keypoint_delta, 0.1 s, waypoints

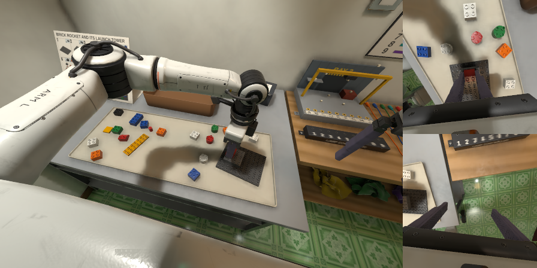R 430 330 155, 0 100 0, 85 0 -52, 128. L 110 442 275, 0 100 0, 46 0 89, 30. Base. Head 14 52. Camera 497, 0 78 62, 100 0 0

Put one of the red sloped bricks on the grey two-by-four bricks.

R500500500 L500500499495500493504501510 B500500500 E498500
